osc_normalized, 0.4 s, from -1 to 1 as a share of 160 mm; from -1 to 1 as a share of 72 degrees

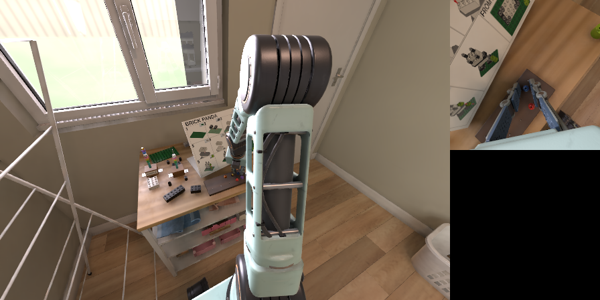R 477 -195 39, 29 -23 -93, -62 -78 0, 25. Base. Camera -1 99 596, 72 -33 -60, -42 -91 0

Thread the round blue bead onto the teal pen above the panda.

[-0.001, 0.001, -0.010, 0.000, 0.000, 0.000, 0.63, 0.000, 0.000, 0.000]
